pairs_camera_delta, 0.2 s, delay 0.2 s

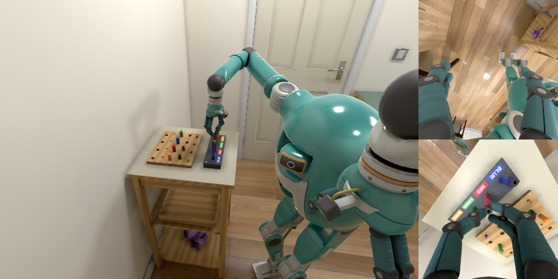R 24 -34 1024, -2 86 51, -78 30 -54, 4, tips 0 -11 145, 12 13 146, -12 7 146. L 206 163 333, 1 83 56, -26 -53 80, 126, tips 0 75 145, 12 -74 147, -12 -74 147. Base. Camera 1525, -1 -83 -55

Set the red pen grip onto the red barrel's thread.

R: position x=+1 y=+10 z=+7 rotation rx=+0.0 ry=+6.4 rz=+4.3 grip=-3 thumb thumb_x=+0 thumb_y=+2 thumb_z=-1 index index_x=+0 index_y=-2 index_z=-1 middle middle_x=+0 middle_y=+1 middle_z=+0 | L: position x=+0 y=+0 z=+0 | base forward=+0 left=+0 turn_left=+0.0
